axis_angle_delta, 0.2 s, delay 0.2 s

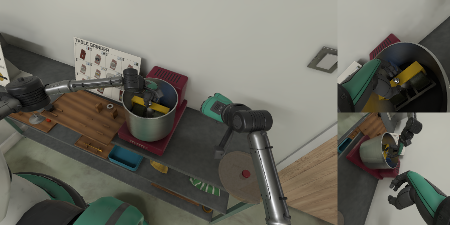R 482 -330 360, 53 -21 -82, 36 93 -1, 20, tips 15 30 124, 24 64 125, 6 64 125, -10 41 66, -21 39 59. L 561 -55 229, -1 1 -100, -99 13 1, 33, tips 17 -23 124, 24 -71 125, 6 -71 125, -10 -42 56, -22 -42 51. Base. Camera 68 -275 833, 60 16 -78, 34 -94 8

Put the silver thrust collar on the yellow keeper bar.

right position: 0.0 0.0 0.0; gripper: 2.0; thumb: 0.0 0.0 0.0; index: 0.1 0.0 0.0; ring: 0.0 0.0 0.0; little: 0.0 0.0 -0.1
left position: 0.0 0.0 6.8; gripper: 5.1; thumb: -0.1 0.9 0.0; index: 0.0 -0.9 0.0; middle: 0.0 -0.9 0.0; ring: 0.0 0.2 0.6; little: 0.1 0.2 0.6
base: 0.0 0.0 0.0
